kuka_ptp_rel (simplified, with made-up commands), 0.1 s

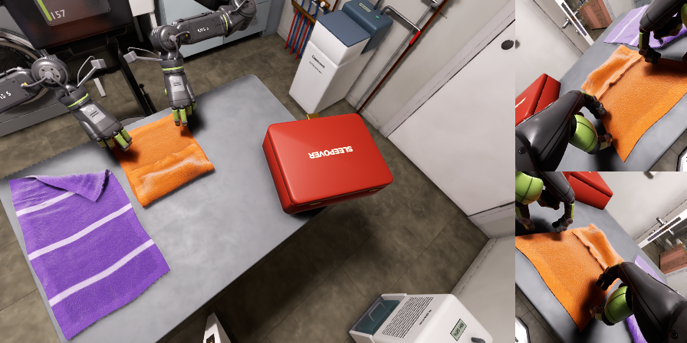R joints 56 43 -76 136 30 -87 69, 373 -88 53, 0 1 -100, 96 28 0, 36, tips 15 21 124, 24 72 125, 6 72 125, -10 40 66, -21 39 59. L joints 61 47 -80 135 33 -82 70, 386 104 54, 1 0 -100, -96 28 -1, 36, tips 15 -21 124, 24 -73 125, 6 -72 125, -10 -40 66, -22 -39 60. Torso joints 430. Base. Camera 890 -112 737, -26 39 -88, 62 77 16

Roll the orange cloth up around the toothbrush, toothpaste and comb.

R: PTP_REL {A1 -0.61, A2 0.02, A3 -1.22, A4 0.02, A5 -1.51, A6 0.44, A7 0.67}
L: PTP_REL {A1 -1.08, A2 0.12, A3 -0.72, A4 0.16, A5 -1.53, A6 0.46, A7 0.22}
L: GRIP(35.8)
